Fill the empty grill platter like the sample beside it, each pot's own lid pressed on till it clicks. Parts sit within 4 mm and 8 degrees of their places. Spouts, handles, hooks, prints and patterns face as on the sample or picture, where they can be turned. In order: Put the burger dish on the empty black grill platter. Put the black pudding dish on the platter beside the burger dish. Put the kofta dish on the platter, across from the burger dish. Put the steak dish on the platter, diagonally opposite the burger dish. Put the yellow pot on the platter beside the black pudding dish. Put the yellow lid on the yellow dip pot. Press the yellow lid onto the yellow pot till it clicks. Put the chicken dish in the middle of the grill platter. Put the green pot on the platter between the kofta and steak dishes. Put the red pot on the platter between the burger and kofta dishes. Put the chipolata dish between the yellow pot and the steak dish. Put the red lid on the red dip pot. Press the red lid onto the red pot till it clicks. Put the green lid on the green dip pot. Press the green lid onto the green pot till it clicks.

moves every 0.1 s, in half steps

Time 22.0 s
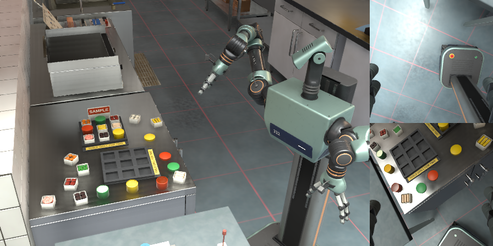C533 R521719651445583493525524594126t500425646i512574647m488574647e580686728 L624760511500600500439500579126t500575645i512426647m488426647e702686512

R502498501 L502498501
B500498503
B501492511
R499500502 B502484523
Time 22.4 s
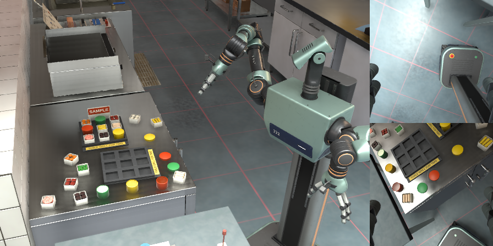C533 R520719649445583492523524594126t500425646i512574647m488574647e579686728 L626760511500600500437500578126t500575645i512426647m488426647e703687513

L496498505 B503476535
B504469545
B505462556
B506457563
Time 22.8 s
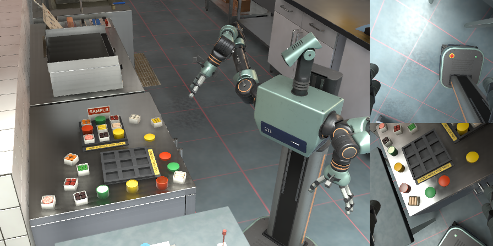C533 R507719643447583484509524597126t500425646i512574647m488574647e556686729 L631760521500600500427500568126t500575645i512426647m488426647e707686531

B507452571
B508449576
B509447579
B509446580
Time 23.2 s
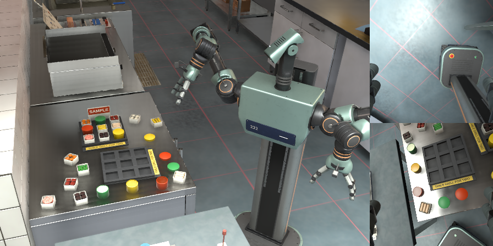C533 R489719628452583473488524596126t500425646i512574647m488574647e520686723 L637760537500600500414500551126t500575645i512426647m488426647e709687563

B509445582
B509446580
B508449576
B507452571
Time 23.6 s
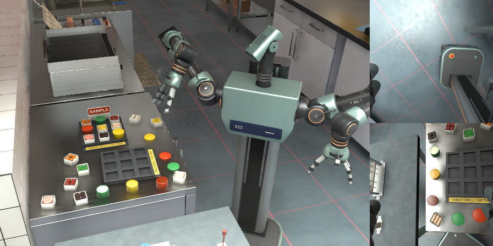C533 R475719609460583462466524591126t500425646i512574647m488574647e483686708 L640759554500600500404500529126t500575645i512426647m488426647e704687596

B506457564
R502498501 B505464553
B505469546
B503477535
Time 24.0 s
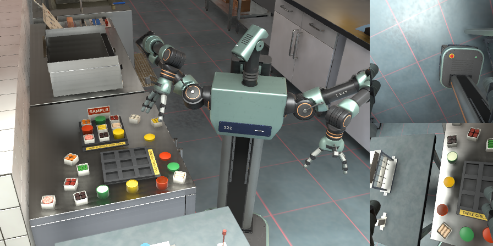C533 R467719595466583457453525585126t500425646i512574647m488574647e459686693 L639759565500600500401500515126t500575645i512426647m488426647e696686618

B502484524
B501492512
hold
hold
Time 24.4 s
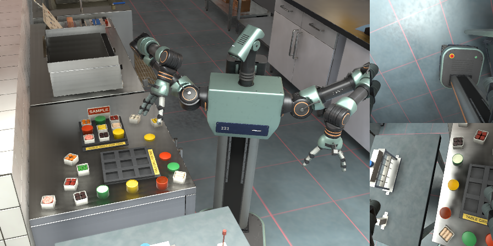C533 R466719591467583456450524583126t500425646i512574647m488574647e453686688 L639760568500600500401500512126t500575645i512426647m488426647e693686624

hold
hold
hold
hold
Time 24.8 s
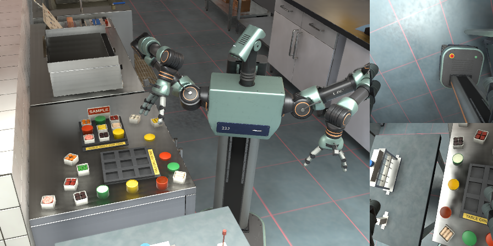C533 R467719591467583456450524583126t500425646i512574647m488574647e453686688 L639760568500600500401500512126t500575645i512426647m488426647e693686624

hold
R501498498
R501498496500498500500
R500500492
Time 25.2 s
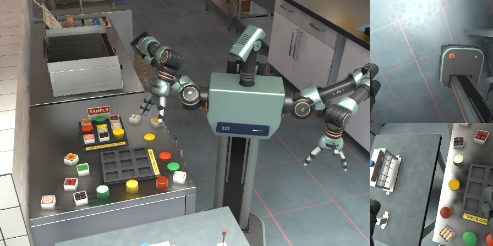C533 R467719591467583455449524583126t500425646i512574647m488574647e453686688 L639760568500600500401500512126t500575645i512426647m488426647e693686624

R499502487499496498500
R499502483499494498500
R499502481499494498500
R498502477499494498500
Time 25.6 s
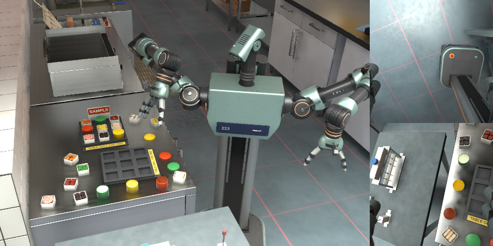C533 R467720587470584454447526581126t500425646i512574647m488574647e451686685 L639760568500600500401500512126t500575645i512426647m488426647e693686624

R499504473497492497500
R500506469497490497500
R499506466497490495500
R498508462497490495500
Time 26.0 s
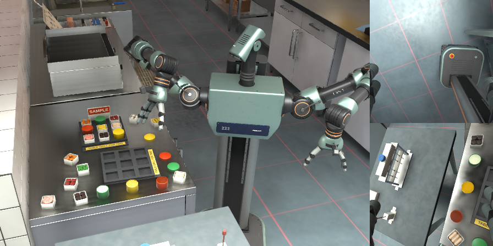C533 R467721579477584451442529576126t500425646i512574647m488574647e446687679 L639760568500600500401500512126t500575645i512426647m488426647e693686624

R499510458497490495500
R498514456497490495500
R499516454496490493500
R497520451496490491500
